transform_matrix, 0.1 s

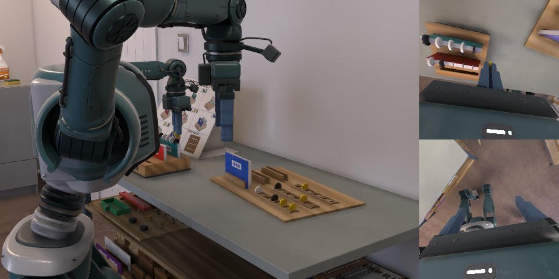R 290 -200 339, 0 0 -100, 0 -100 0, 110. L 209 625 150, 2 1 -100, 49 -87 0, 3. Base. Camera 203 -1163 546, 6 97 -23, 100 -6 0
right matrix: 1.000 -0.001 0.001 0.290 -0.001 -1.000 0.002 -0.200 0.001 -0.002 -1.000 0.339; gripper: 0.110
left matrix: 0.871 0.491 0.023 0.209 0.491 -0.871 0.011 0.625 0.025 0.002 -1.000 0.150; gripper: 0.003
base: 0.000 0.000 0.000

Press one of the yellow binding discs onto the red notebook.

right matrix: 1.000 -0.001 0.001 0.290 -0.001 -1.000 0.002 -0.200 0.001 -0.002 -1.000 0.338
left matrix: 0.867 0.497 0.004 0.169 0.497 -0.867 0.013 0.658 0.010 -0.009 -1.000 0.147; gripper: 0.000
